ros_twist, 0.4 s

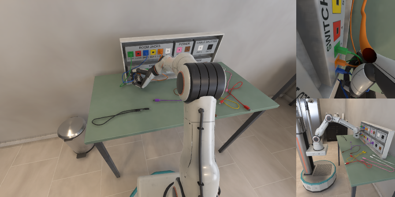R 759 207 100, 36 93 0, -1 1 -100, 0, tips 22 60 153, 27 73 154, 10 64 89, -15 61 79, -31 59 72. Base. Camera 21 149 583, 71 -7 -70, -10 -100 0

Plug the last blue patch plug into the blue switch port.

twist: {linear: {x: -0.011, y: 0.005, z: -0.002}, angular: {x: 0.00, y: 0.00, z: 0.00}}
gripper: {position: 0.000}
thumb: {thumb_x: 0.000, thumb_y: 0.000, thumb_z: 0.000}
index: {index_x: 0.000, index_y: 0.000, index_z: 0.000}
middle: {middle_x: 0.000, middle_y: 0.000, middle_z: 0.000}
ring: {ring_x: 0.000, ring_y: 0.000, ring_z: 0.000}
little: {little_x: 0.000, little_y: 0.000, little_z: 0.000}
cmd_vel: {linear: {x: 0.000, y: 0.000}, angular: {z: 0.002}}
